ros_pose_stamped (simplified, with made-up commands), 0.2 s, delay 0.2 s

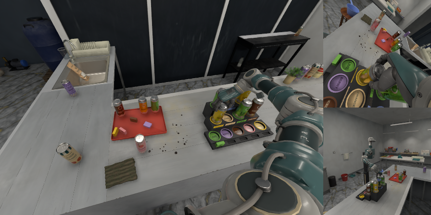R 405 -596 179, 0 0 -100, 39 92 0, 51, tips 16 13 124, 24 79 125, 6 78 125, -10 43 56, -22 42 51. Base. Head -28 46. Camera 124 -46 718, 61 -32 -72, -47 -88 0
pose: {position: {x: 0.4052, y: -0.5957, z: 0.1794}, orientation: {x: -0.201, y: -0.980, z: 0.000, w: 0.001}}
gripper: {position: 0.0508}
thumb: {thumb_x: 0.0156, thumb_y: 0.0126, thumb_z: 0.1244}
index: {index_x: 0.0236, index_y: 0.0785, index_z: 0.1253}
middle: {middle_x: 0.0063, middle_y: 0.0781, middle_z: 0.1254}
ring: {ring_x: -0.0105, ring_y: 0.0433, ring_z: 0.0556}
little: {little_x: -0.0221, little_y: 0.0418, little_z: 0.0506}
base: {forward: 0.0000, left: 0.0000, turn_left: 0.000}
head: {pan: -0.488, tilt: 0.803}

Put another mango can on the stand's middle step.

pose: {position: {x: 0.4056, y: -0.5959, z: 0.1794}, orientation: {x: -0.201, y: -0.980, z: 0.001, w: 0.001}}
gripper: {position: 0.0554}
thumb: {thumb_x: 0.0157, thumb_y: 0.0099, thumb_z: 0.1246}
index: {index_x: 0.0239, index_y: 0.0813, index_z: 0.1255}
middle: {middle_x: 0.0062, middle_y: 0.0809, middle_z: 0.1258}
ring: {ring_x: -0.0103, ring_y: 0.0427, ring_z: 0.0558}
little: {little_x: -0.0217, little_y: 0.0418, little_z: 0.0506}
base: {forward: 0.0000, left: -0.0001, turn_left: 0.000}
head: {pan: -0.491, tilt: 0.803}
